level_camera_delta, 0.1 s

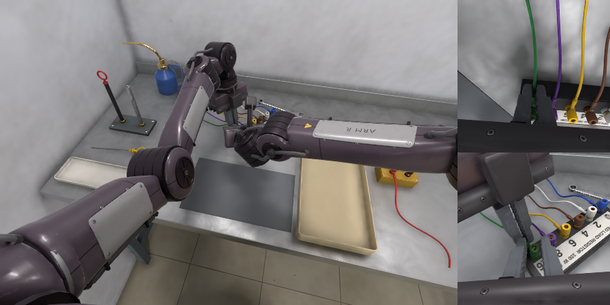R 33 500 511, -9 55 83, 99 0 11, 18. L 13 516 538, 17 96 -20, 77 0 64, 5. Camera 569, 0 77 64, 100 0 0

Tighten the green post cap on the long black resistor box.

R500500500 L500500500501500501515
